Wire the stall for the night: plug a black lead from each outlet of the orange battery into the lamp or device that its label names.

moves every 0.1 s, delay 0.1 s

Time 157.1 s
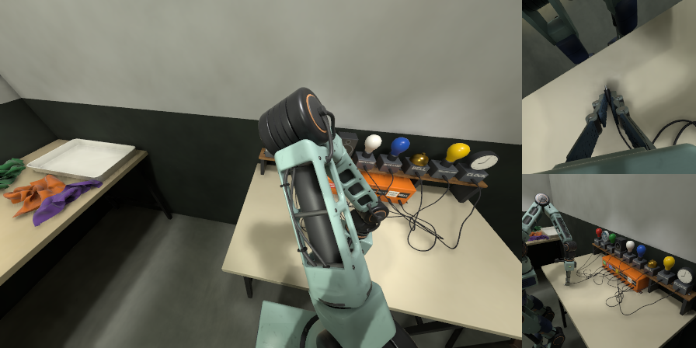C544 R568668312493599484409500541010e513535315

R491471516500472500500
R484472528500466500500
R478477537499463500500
R473482542499463500500
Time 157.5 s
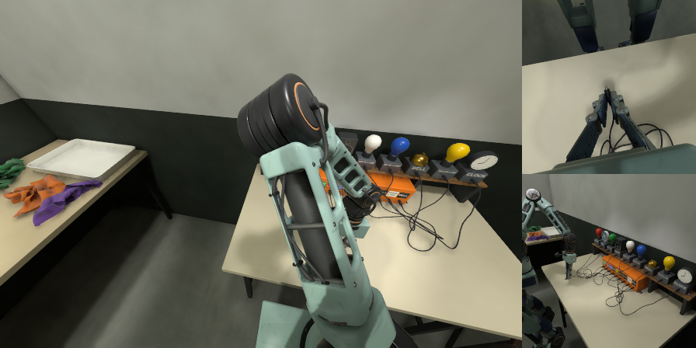C543 R565658317498599483400500509010e505528304

R471484543500463500500
R470485542501464501500
R470485542501463501500
R470485543500463500500
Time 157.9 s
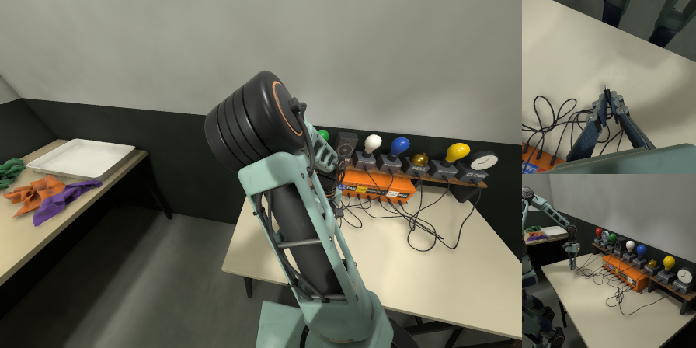C543 R551649337509598485415500447010e498526296

R469486543500464500500e494501495
R468486543500463501500e496501498
R469486542501463501500
R469485542501463501500
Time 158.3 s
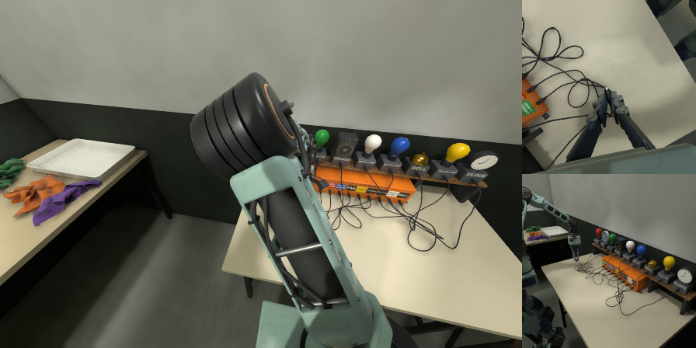C544 R537642356516598492457500410010e495526294

R469485543500463501500
R469486543500463501500
R469487542501464501500
R470486543501464501500
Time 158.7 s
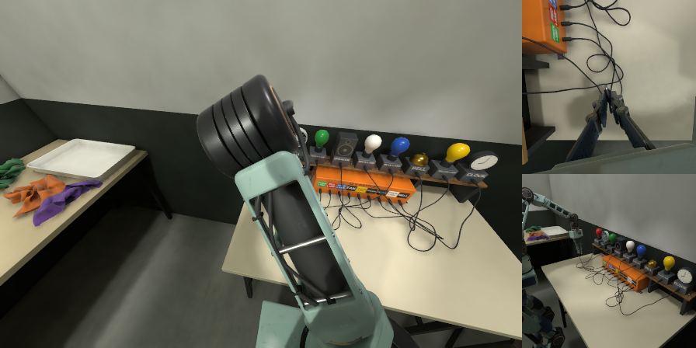C544 R523636374517598501513499401010e497527296

R472486544501463500500
R476489546501463500500
R481491547501463501500
R489495549500464501500e514520529
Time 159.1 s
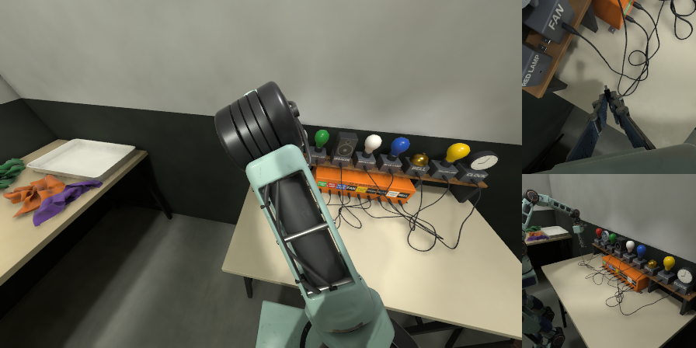C543 R511631391515598509558499418010e500531304

R497500549500465501500
R501508544501469501500
R504513536501476501500
R504512525501483501500
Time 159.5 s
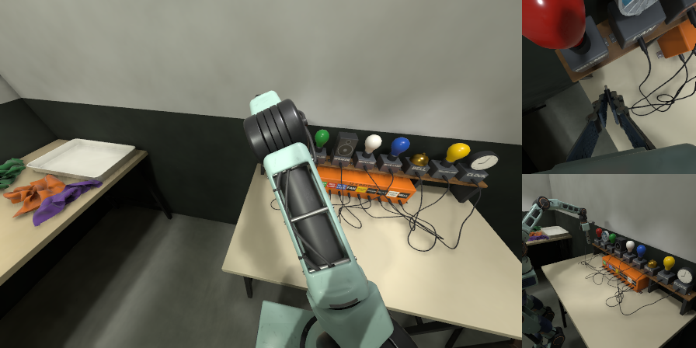C544 R507630414507599515594499465010e507541318

R503509516501489501500
R501505507501495500500
hold
R500500500
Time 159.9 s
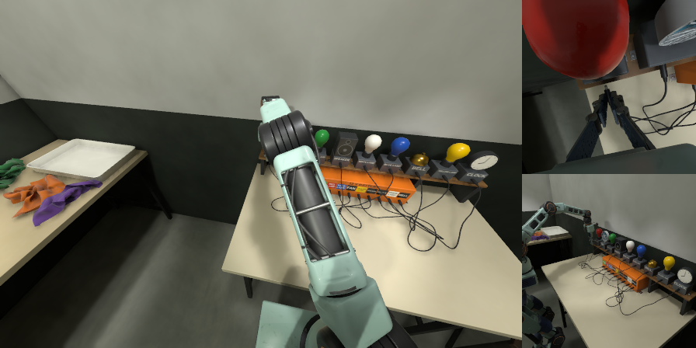C544 R508634422503599517598500482010e511548324

hold
hold
hold
R502499502
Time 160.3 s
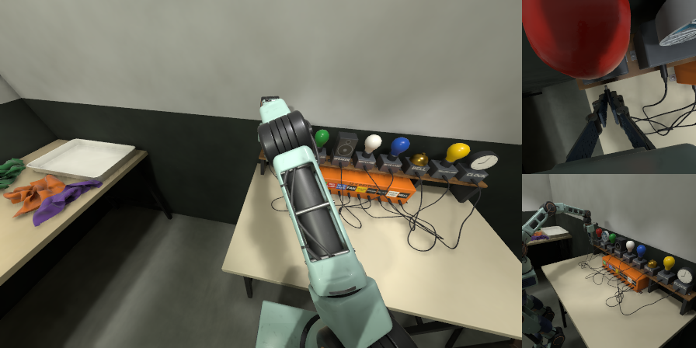C543 R508634422503598517598500482010e511548324

R504499504
R505499504
R505499504
R504498505
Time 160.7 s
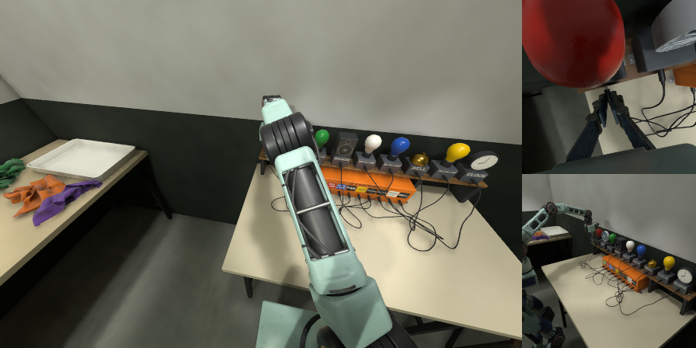C544 R510633423503598517598500482010e512549325

R502499506501500500500
R501500507
R502499508502500500500
R502499509
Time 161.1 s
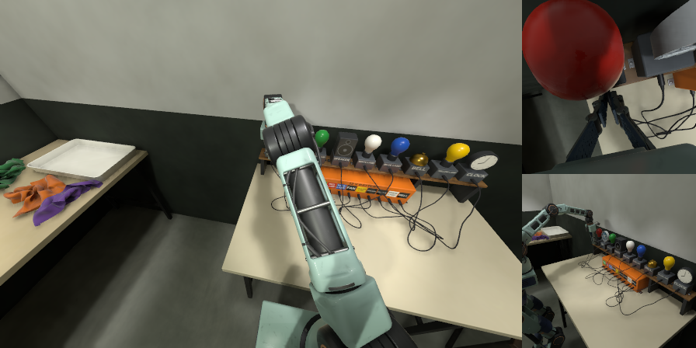C543 R511633425503598517598500482010e513551327

R502498511503500499500
R502498513
R503498515504500500500
R503497516505500500500
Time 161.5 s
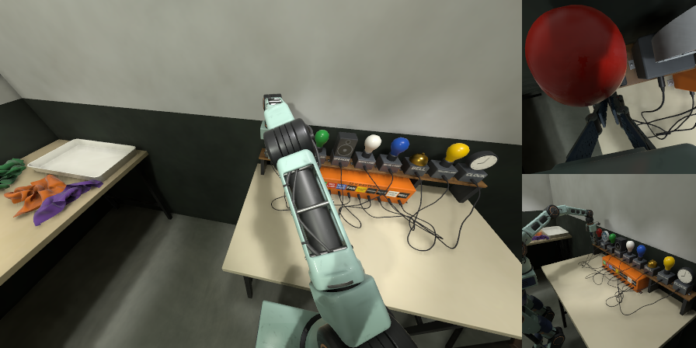C543 R511633427504599517598499482010e514553329

R503497516
R503496517505500499500
R503496516
R503496515
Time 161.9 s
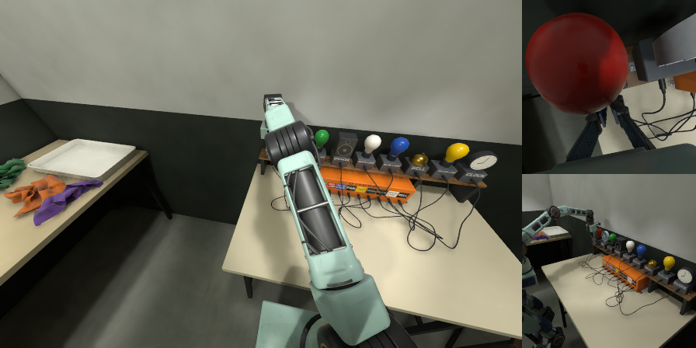C543 R511633428504599517598500482010e515555330

hold
R503496513
R501497506503500500500
R500498500501500500500
R500499498500500500500
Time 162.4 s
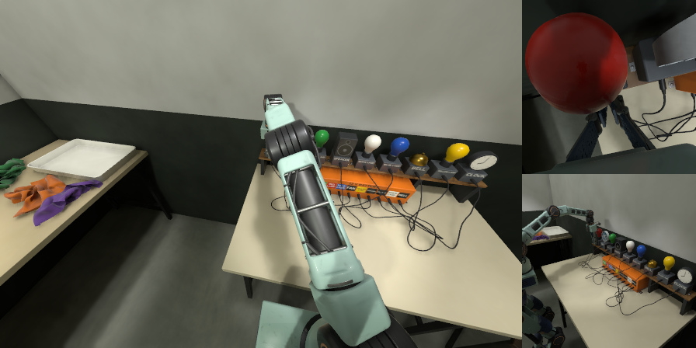C543 R511633428503598517598500482010e515554329

R500499498500500500515
hold
hold
hold
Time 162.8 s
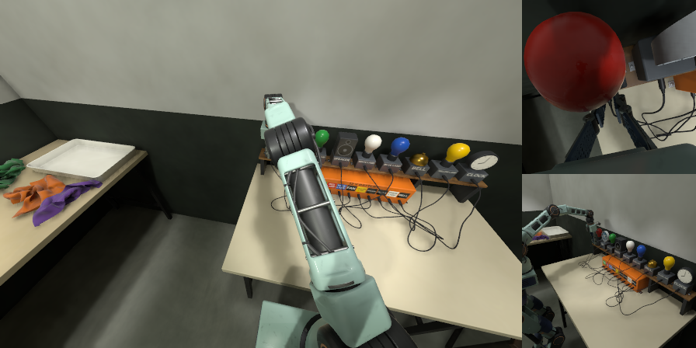C543 R511633427503598517598500482024e514553328

R500499500
R499491497
R499483491
R498478473501500500500
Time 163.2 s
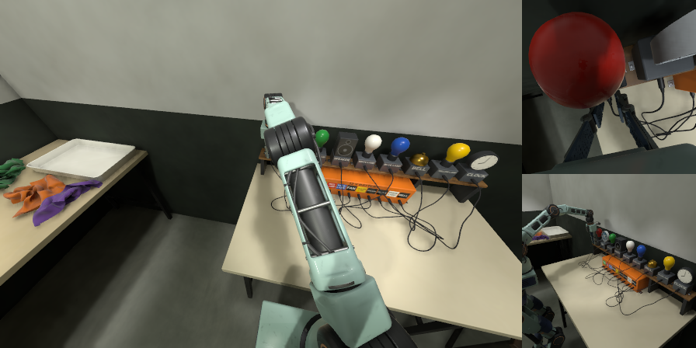C544 R511632426503598517598500482025e514551327

R497478455502500500500
R495481441e488444447
R495486436501500499500
R496490435501500499500
